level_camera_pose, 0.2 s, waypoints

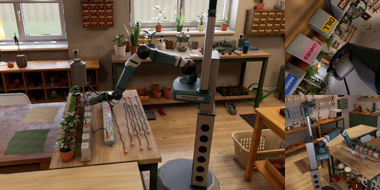R -407 769 1696, -85 20 49, -51 -6 -86, 0, tips 18 37 106, 19 52 108, 7 45 63. Base. Camera 909, 0 39 92, 100 -1 0
R398692674415520549449494414000t500500500i500500500m500500500 B500500500

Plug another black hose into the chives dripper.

Rt502517490i503485489m500499501
